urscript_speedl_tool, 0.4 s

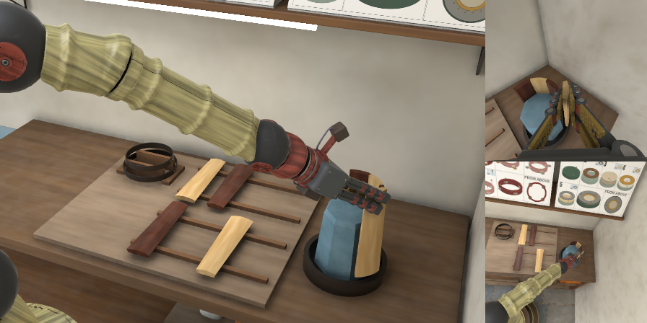R 253 608 874, 77 57 28, 38 -5 -92, 11. Base. Camera 839, 0 52 86, 100 -1 0

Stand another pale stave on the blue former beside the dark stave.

speedl(in_tool([-0.001, -0.003, -0.003, 0.00, 0.00, 0.00]), a=5)
rq_move(255)
set_base([0.000, 0.000, 0.000])
